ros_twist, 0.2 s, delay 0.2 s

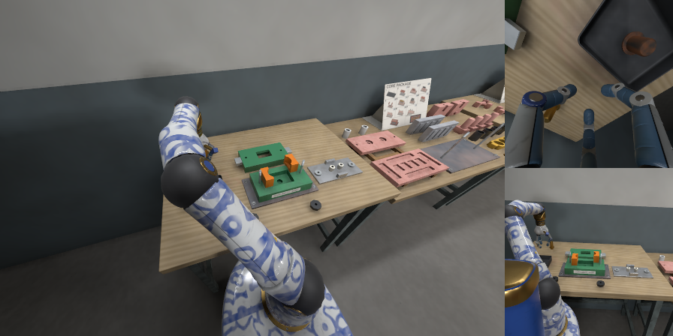R 587 174 105, 11 3 -99, -19 98 1, 44, tips 0 -30 147, 26 15 146, -26 15 147. Base. Head -18 46. Camera 17 126 604, 67 -21 -72, -31 -95 0

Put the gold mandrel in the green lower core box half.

twist: {linear: {x: 0.214, y: -0.032, z: 0.003}, angular: {x: 0.05, y: -0.24, z: 0.06}}
gripper: {position: 0.044}
thumb: {thumb_x: 0.000, thumb_y: 0.000, thumb_z: 0.000}
index: {index_x: 0.000, index_y: 0.000, index_z: 0.000}
middle: {middle_x: 0.000, middle_y: 0.000, middle_z: 0.000}
cmd_vel: {linear: {x: 0.000, y: 0.000}, angular: {z: 0.00}}
head: {pan: 0.00, tilt: 0.00}
